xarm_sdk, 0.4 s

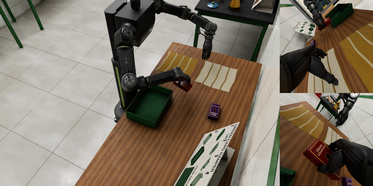R 463 -158 918, 1 0 -100, 24 97 0, 55, tips 14 8 105, 18 76 107, 3 74 105, -10 73 102, -23 75 92. L 507 184 929, 0 0 -100, -18 98 0, 77, tips 13 6 105, 18 -84 106, 4 -84 106, -11 -85 102, -23 -84 88. Base. Camera 770 -1213 2075, -35 56 -75, 89 46 -7
right.set_servo_cartesian([462.7, -157.8, 917.8, -179.9, 0.4, 166.2])
right.set_gripper_position(576)
right.move_thumb(13.7, 7.8, 104.6)
right.move_index(17.5, 76.2, 107.1)
right.move_middle(3.0, 73.9, 105.2)
right.move_ring(-10.3, 73.4, 102.4)
right.move_little(-23.1, 74.5, 91.9)
left.set_servo_cartesian([507.4, 183.9, 928.6, -180.0, 0.1, -169.5])
left.set_gripper_position(814)
left.move_thumb(12.8, 5.8, 104.7)
left.move_index(18.0, -83.7, 105.7)
left.move_middle(3.7, -84.3, 105.7)
left.move_ring(-10.9, -84.6, 102.0)
left.move_little(-23.3, -83.7, 88.1)
base.move(0.0, 0.0, 0.0)

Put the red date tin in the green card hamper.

right.set_servo_cartesian([414.4, -219.6, 918.2, -179.8, -0.1, 149.3])
right.set_gripper_position(415)
right.move_thumb(10.7, 43.8, 94.7)
right.move_index(17.4, 66.5, 107.6)
right.move_middle(3.2, 57.8, 102.4)
right.move_ring(-10.2, 67.6, 102.2)
right.move_little(-23.2, 73.3, 92.6)
left.set_servo_cartesian([507.4, 183.7, 928.7, -180.0, 0.1, -169.5])
left.set_gripper_position(819)
left.move_thumb(12.9, 5.9, 104.9)
left.move_index(18.1, -83.7, 105.7)
left.move_middle(3.7, -84.5, 105.7)
left.move_ring(-10.9, -84.8, 102.0)
left.move_little(-23.2, -83.9, 88.3)
base.move(0.1, -0.1, 0.0)
